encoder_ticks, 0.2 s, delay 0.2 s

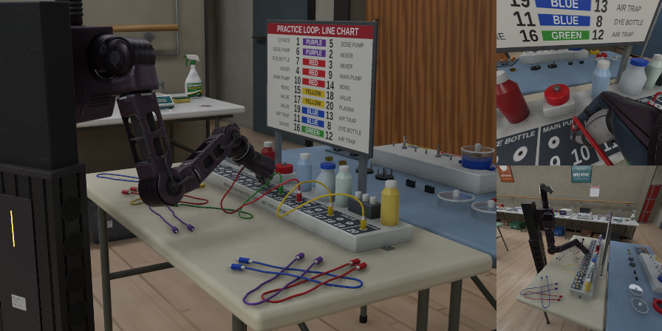R joints -4 14 11 116 -2 -68 77, 468 -300 65, 55 29 -78, 39 -92 -7, 1, tips 9 29 105, 13 48 106, 6 38 53, -9 36 47, -19 36 43. Torso joints 647. Base. Camera -1146 -1191 526, 84 49 -22, 50 -86 0
1998,2202,2174,3373,2029,1269,2926,1,9,29,105,13,48,106,6,38,53,-9,36,47,-19,36,43,647,0,0,2048

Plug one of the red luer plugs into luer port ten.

1994,2196,2172,3357,2025,1289,2928,0,14,50,98,17,29,98,6,38,53,-9,36,46,-18,36,43,647,0,0,2048
